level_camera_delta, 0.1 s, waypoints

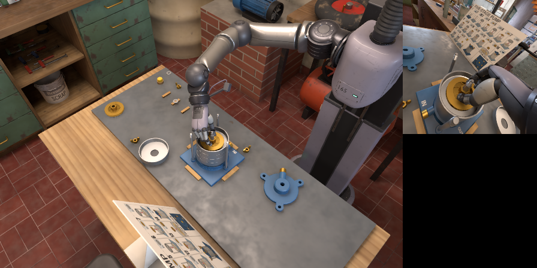R 11 765 592, 35 93 -14, -32 -2 -95, 17, tips 13 19 105, 13 60 105, 6 37 62, -8 34 55. Base. Camera 1755, -2 78 62, 100 3 0

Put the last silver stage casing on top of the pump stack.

R500481499500500500501t500500500i500499500m500500500r500499500 B500500500
